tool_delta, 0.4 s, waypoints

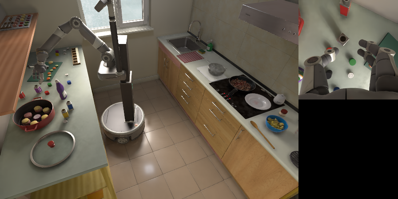R -1043 989 1326, -40 90 -17, -60 -12 79, 57, tips 0 -41 176, 30 39 178, 0 39 178, -30 124 157. Base. Camera 1122, 0 68 73, 100 0 0

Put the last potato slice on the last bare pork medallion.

R436633495503492508501t500500500i500500500m500500500r500500500 B500500500
